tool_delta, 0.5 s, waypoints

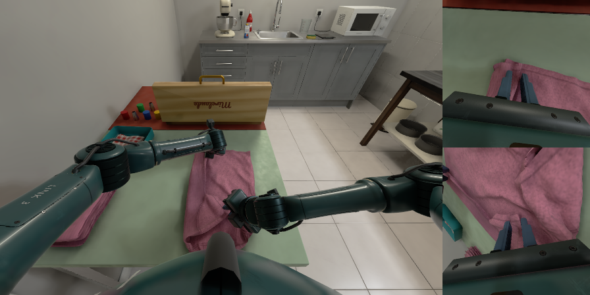R 27 514 260, -37 82 43, 64 56 -52, 20. L -60 519 537, -20 78 60, 97 25 1, 18. Base. Head 0 43. Camera 1349, 0 68 73, 100 0 0

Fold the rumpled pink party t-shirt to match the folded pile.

R504505480500500500504 L508507486500500500504 B500500500
